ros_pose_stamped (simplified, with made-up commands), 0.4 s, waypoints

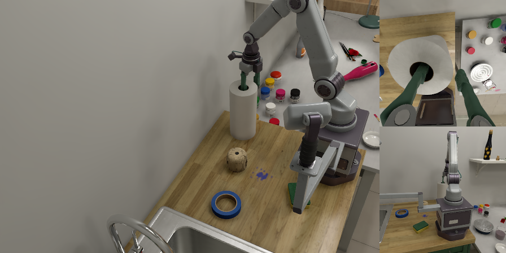R 349 -64 224, 0 1 -100, -34 -94 -1, 59. Camera -100 1068 1128, 41 -61 -67, -87 -49 -9
pose: {position: {x: 0.3493, y: -0.0638, z: 0.2236}, orientation: {x: -0.985, y: 0.171, z: 0.003, w: 0.004}}
gripper: {position: 0.0590}

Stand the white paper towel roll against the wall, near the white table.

pose: {position: {x: 0.3494, y: -0.0638, z: 0.2122}, orientation: {x: -0.985, y: 0.171, z: 0.002, w: 0.004}}
